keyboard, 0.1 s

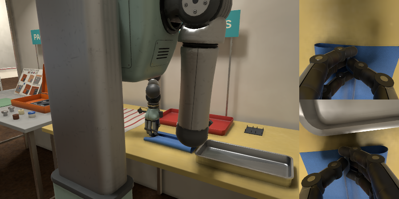R 194 456 951, 1 100 0, -56 0 -83, 0, tips 0 -10 145, 23 -7 143, 0 6 148, -23 -2 144. L 13 455 1067, 0 100 0, 57 0 82, 0, tips 0 6 144, 23 3 143, 0 -10 148, -23 5 144. Base. Camera 1281, -1 24 97, 100 2 0

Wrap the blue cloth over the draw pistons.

-
